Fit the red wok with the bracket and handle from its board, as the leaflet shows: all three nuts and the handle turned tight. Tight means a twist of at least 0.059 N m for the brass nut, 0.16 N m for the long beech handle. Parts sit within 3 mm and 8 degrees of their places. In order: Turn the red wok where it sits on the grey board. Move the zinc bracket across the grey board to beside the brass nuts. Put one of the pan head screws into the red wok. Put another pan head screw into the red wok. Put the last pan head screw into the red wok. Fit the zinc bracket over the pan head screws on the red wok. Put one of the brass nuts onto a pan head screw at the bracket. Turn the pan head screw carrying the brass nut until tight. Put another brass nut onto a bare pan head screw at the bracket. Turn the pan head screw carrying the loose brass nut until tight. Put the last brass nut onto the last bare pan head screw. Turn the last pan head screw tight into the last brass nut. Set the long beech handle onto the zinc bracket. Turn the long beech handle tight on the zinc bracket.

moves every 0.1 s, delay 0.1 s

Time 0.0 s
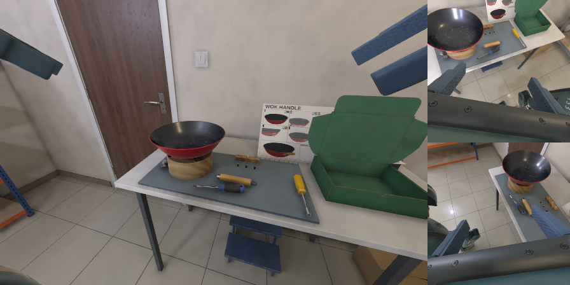C526 R540502295439562549549480585110e621523249 L449501305560564549562501422110e374528269 E517526

hold
E499507
E495530
E490561
E485588
E484599
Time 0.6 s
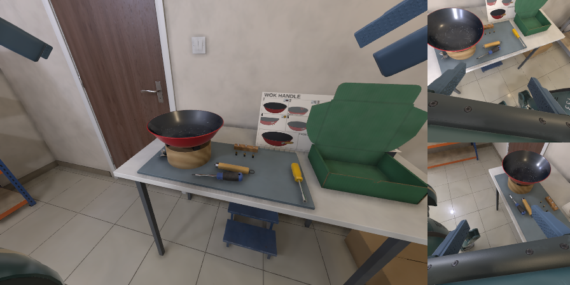C532 R539499296439562548547480586110e621520251 L448499305559564550564501423110e374526268 E516531

E486586
E491557
hold
hold
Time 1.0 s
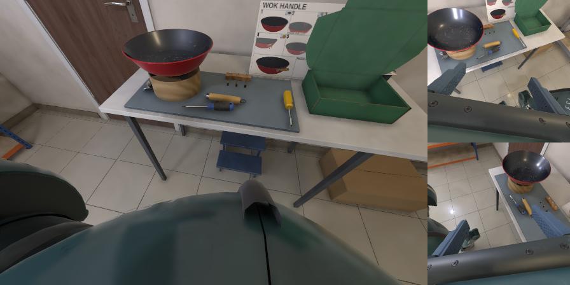C553 R535491302436562545542480588110e619512261 L444491305556564553568501427110e371518263 E512553

hold
hold
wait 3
R500497500e500497500 L500497500e500497500
R500491500e500491500 L500491500e500491500
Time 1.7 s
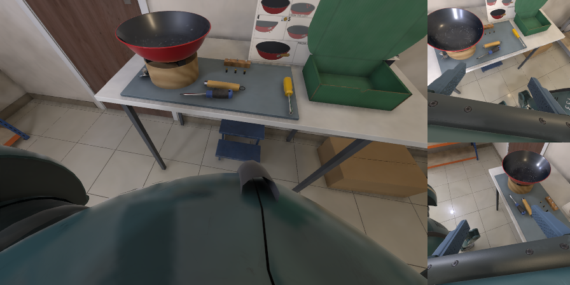C555 R535491303436562544542480589110e619512263 L443490305556564554569501427110e371517263 E512555

R500484500e500484500 L500484500e500484500
R500479500e500479500 L500479500e500479500
R500475500e499476501 L500475500e501475499
R500474500e498475501 L500474500e501474499
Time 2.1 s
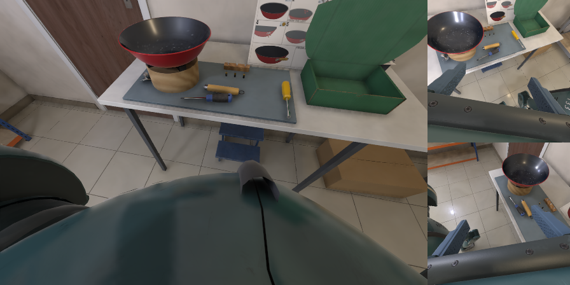C555 R535490303436562544542480589110e619511263 L443490305556564554569501427110e371517263 E512555

R500476500e499477500 L500477500e500477499
R500479500e500479500 L500479500e500480500
R500480500e500480500 L500479500e500480500
R500480500e500480500 L500480500e500480500
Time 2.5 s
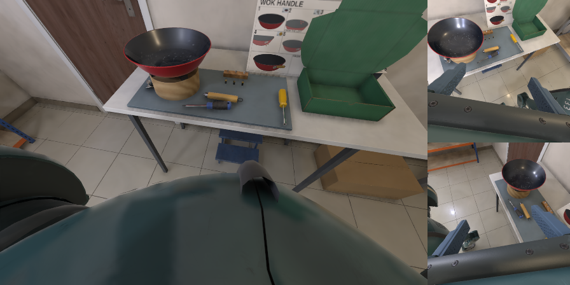C555 R534489303436562544541480589110e618511263 L443489305556564554569501427110e372516263 E512555

R500480500e500480500 L500480500e500480500
R500480500e500480500 L500480500e500480500
R500480500e500480500 L500480500e500480500
R500480500e500480500 L500480500e500480500
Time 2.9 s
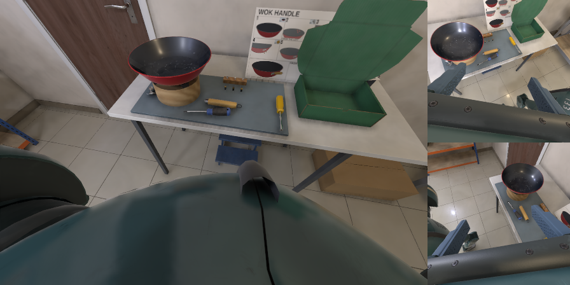C555 R534489303436562544542480589110e618510263 L443489305556564554569501427110e372516262 E512555

R500482500e501481500 L500482500e500482500
R500481500e501481500 L500481500e500481500
R500481500e501480500 L500480500e500481501
R500483500e502481499 L500483500e499483502
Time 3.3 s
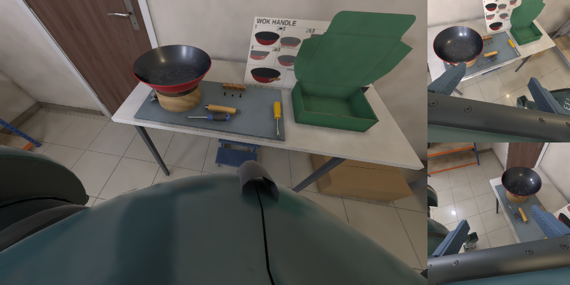C555 R534489303436562544541480589110e618511263 L443489305556564554569501427110e371516262 E512555

R501489500e503487498 L500490500e499489502
L500496500
hold
hold
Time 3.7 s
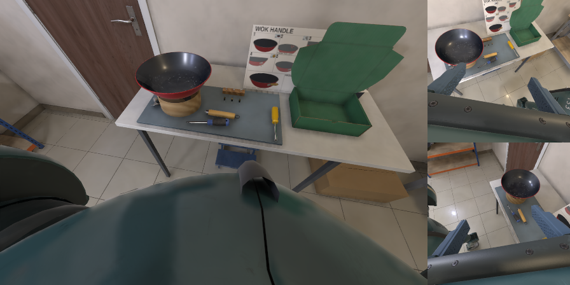C555 R535491303436562544542480589110e619512263 L443491305556564554569501427110e371518263 E512555

R499499500
hold
B501500500
B506503497
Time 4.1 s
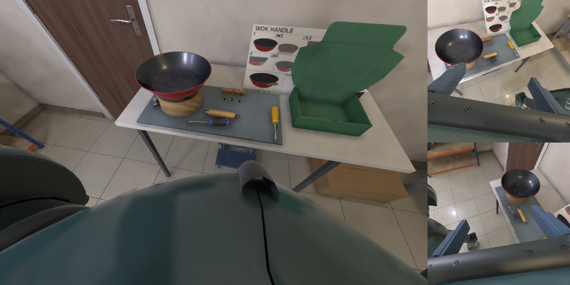C555 R535491303436562544542480589110e619512263 L443490305556564554569501427110e371517263 E512555

B516509492
B527515487
B538521483
B546525479
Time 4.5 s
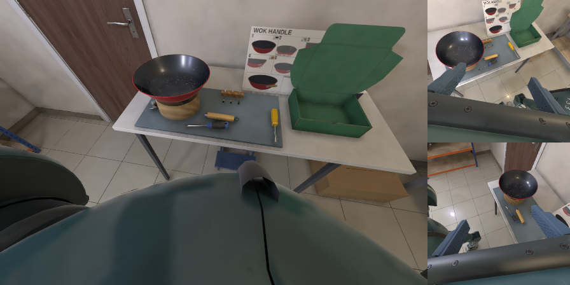C555 R535491303436562544542480589110e619512263 L443490305556563554569502427110e371518264 E512555

B552527476
B555529475
B558531473
B557530473
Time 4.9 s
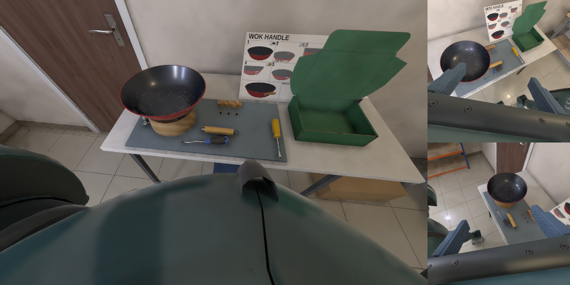C555 R534491303436562544542480589110e619512263 L443490305556564554569501427110e371517263 E512555

B555529474
B549526477
B542522481
B535518484
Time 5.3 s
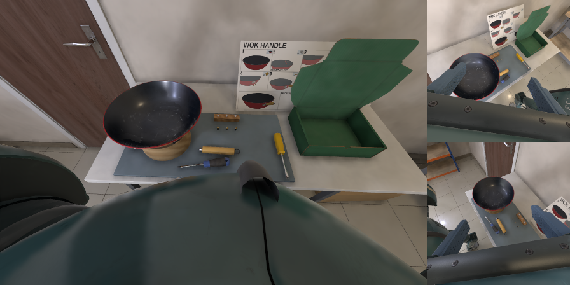C556 R534491303436563544542480589110e619512262 L443491305556564553569501427110e371517262 E512555

B526514488
B514509493
hold
hold
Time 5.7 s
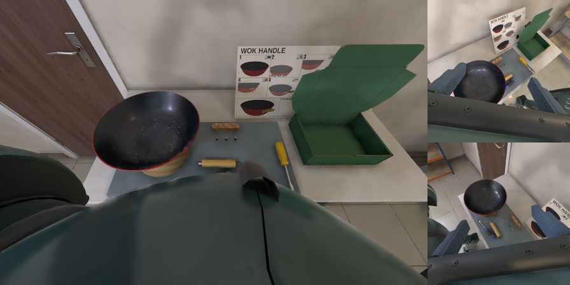C556 R534491303436563544541480589110e619512262 L443491305556564553569501427110e371517262 E512555

hold
hold
hold
hold
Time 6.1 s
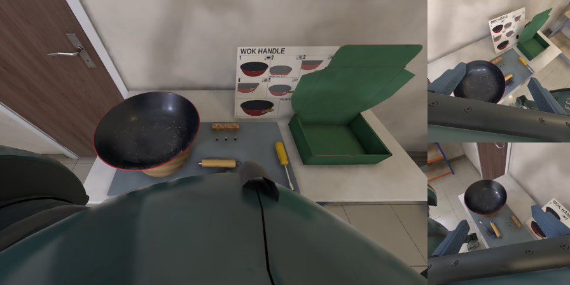C555 R534491303436562544542480589110e619512263 L443490305556564554569501427110e371517263 E512555

hold
hold
hold
hold
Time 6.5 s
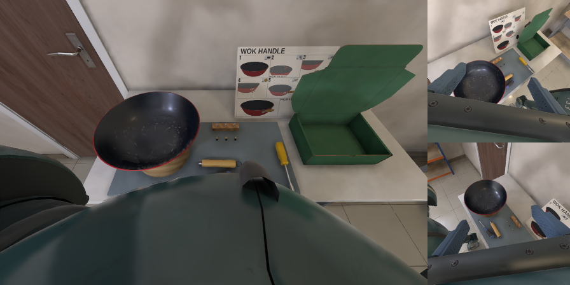C555 R534491303436562544542480589110e619512263 L443490305556564554569501427110e371517263 E512555

L499500501
L498501503499499499500
L496502506497498498500
L493503509496498498500
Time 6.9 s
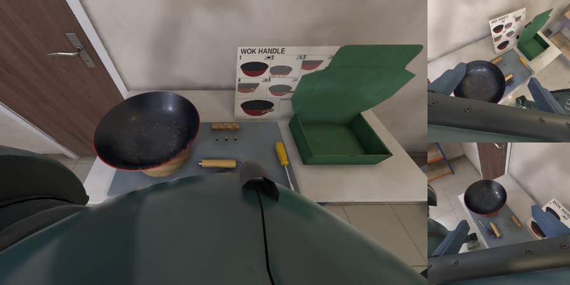C555 R534491303436562544542480589110e619512263 L443491306556564553569500428110e371518263 E512555

L491504511495497498500e499503499
L490506513494496497500e499503498
L488507515493496496500e499504499
L486509518492495495500e498507500
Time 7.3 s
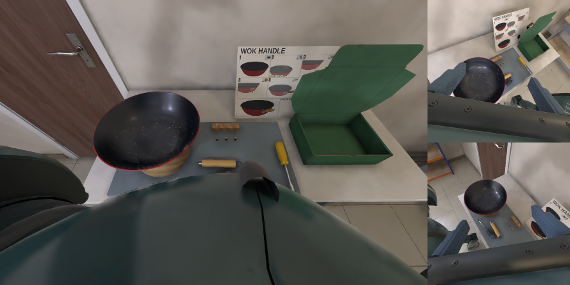C555 R535490303436562544542480589110e619512263 L439493311556566551572491432110e371519263 E512555

L484512520491494495500e499505500
L482515522490494495500e499506501
L481517522489494495500e499507502
L480520523488493495500e499508502
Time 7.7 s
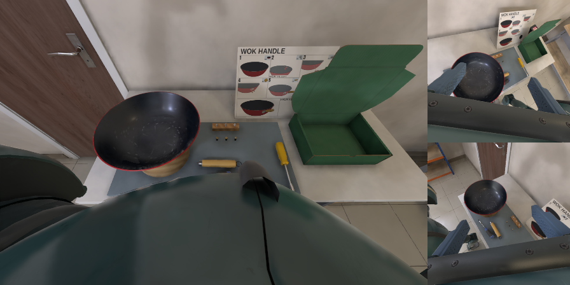C555 R534491303436562544542480589110e619512263 L431498320557568546576476440110e370522263 E512555

L479524524487492495500e499508502
L478528525487492495500e499508502
L478531523486492495500e499509503
L479534522485492496500e500508505
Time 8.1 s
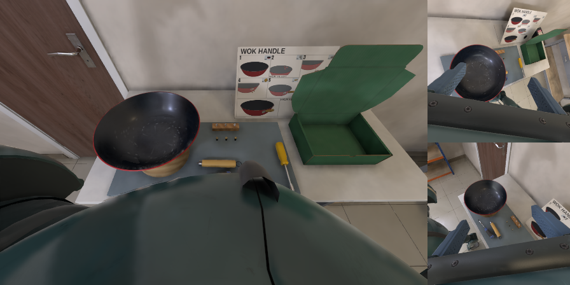C555 R534491303436562544542480589110e619512263 L422509331558572538580459455110e370525264 E512555

L479538522485492496500e500507506
L479541521485492497500e499510504
L479541517485493497500e500509505
L481544515484493498500e500508505
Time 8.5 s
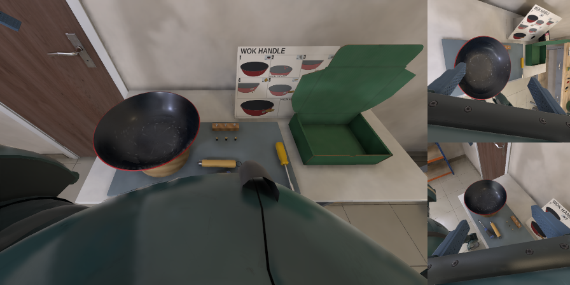C555 R534491303436562544541480589110e619512263 L413525340559576528581447475110e370530266 E512555

L482546512484493499500e500507505
L483545510485493499500e500507505
L483545507485493500500
L485544504486494501500
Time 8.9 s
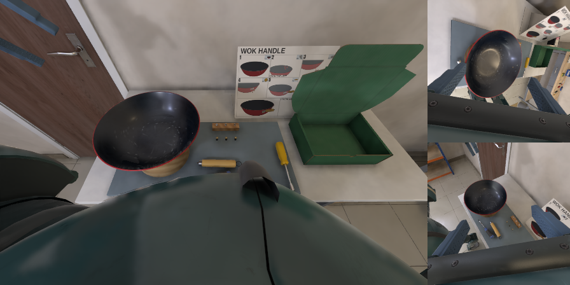C555 R535490303436562544542480589110e619511263 L405544345559579516581441497110e370532269 E512555

L485544502486494501500
L486541501486494502500e502507507
L487538499487495502500e502508507
Re500500500 L488536497488496503500e502503505
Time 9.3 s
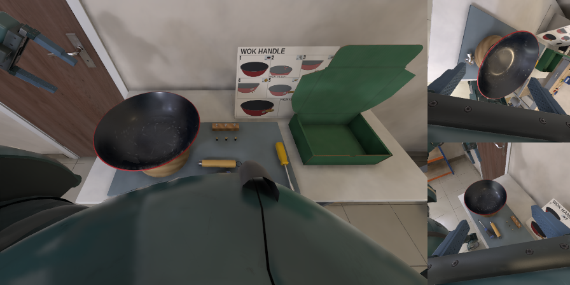C555 R534491303436562544541480589110e619512263 L399563346556583504581444517110e371537272 E512555

L489532495489496503500e501503504
L489528495490496503500e501504504
Re499500500 L489527494490497503500e501502504
L490523494492498503500e500501504
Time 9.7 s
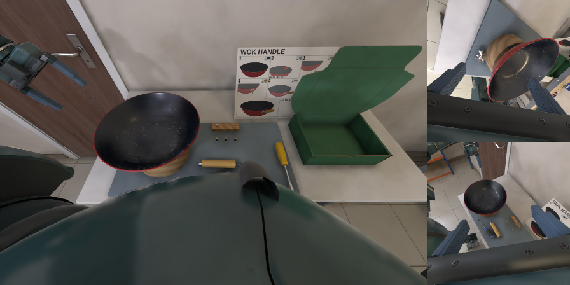C555 R535491303436562544542480589110e619512263 L394577345553584494582451530110e372539274 E512555

L492518495494498502500e500501503
L494516495494498502500e500502503
L495511496495498502500e500501502
L496508497e499501501
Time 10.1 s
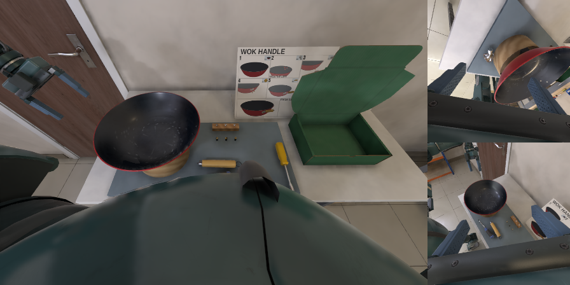C555 R534491303436562544541480589110e619512263 L391584343551585487582456537110e372539275 E512555

L498504498499500501500e499500501
L499502499e499500501
Le500499501
hold
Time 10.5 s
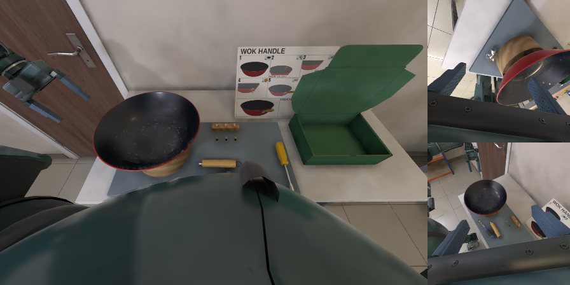C555 R534491303436562544542480589110e619512263 L390585342550585486582458538110e372539276 E512555

hold
hold
R498502504498500501500
R494508513493501502500
R487518526486503504500
